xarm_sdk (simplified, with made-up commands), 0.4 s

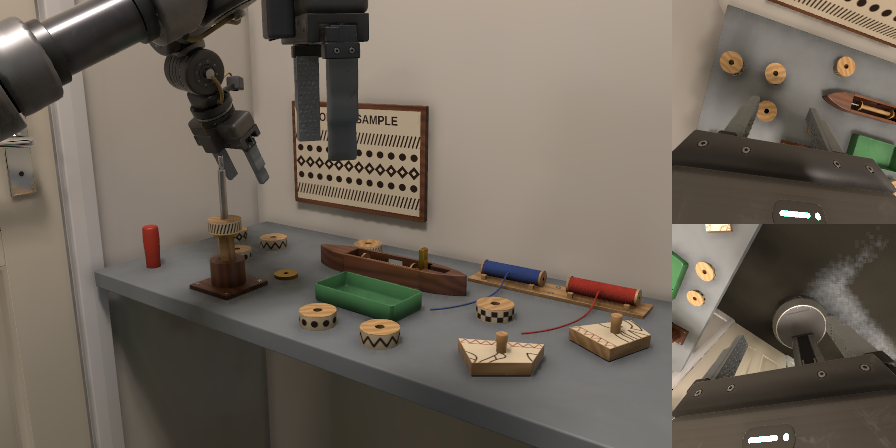R 453 62 299, 0 0 -100, 0 -100 0, 110. L 454 684 161, 38 31 -87, 64 -77 0, 66. Base. Camera 330 -474 366, 23 94 -25, 97 -24 -2
right.set_servo_cartesian([453.1, 62.2, 299.2, 180.0, 0.0, 0.0])
right.set_gripper_position(850)
left.set_servo_cartesian([454.1, 684.4, 160.6, 179.9, -29.5, 39.6])
left.set_gripper_position(509)
base.move(0.0, 0.0, 0.0)

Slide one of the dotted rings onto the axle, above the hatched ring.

right.set_servo_cartesian([452.4, 61.3, 299.6, 180.0, 0.0, 0.0])
left.set_servo_cartesian([404.4, 678.1, 95.0, 180.2, -29.9, 36.9])
base.move(-0.3, 0.0, 0.0)
